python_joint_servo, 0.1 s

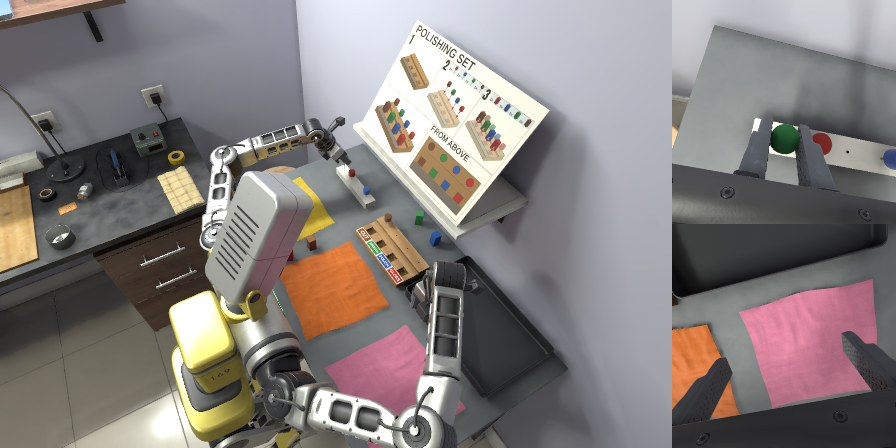R joints 132 48 -109 101 -61 98 -130, 408 -225 968, 0 0 -100, 0 -100 0, 110. L joints 99 71 -92 81 -95 62 -168, 569 466 871, 57 0 -82, 0 -100 1, 24. Torso joints 236. Base. Camera 11 -500 1881, 30 55 -78, 88 -48 -1
right.servo_j([2.305, 0.840, -1.908, 1.762, -1.063, 1.707, -2.266])
right.gripper.move(0.110)
left.servo_j([1.721, 1.240, -1.600, 1.417, -1.651, 1.089, -2.938])
left.gripper.move(0.024)
torso.move(0.236)
base.move(0.000, 0.000, 0.000)

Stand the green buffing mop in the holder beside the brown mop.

left.servo_j([1.745, 1.300, -1.589, 1.558, -1.688, 1.130, -2.850])
left.gripper.move(0.021)
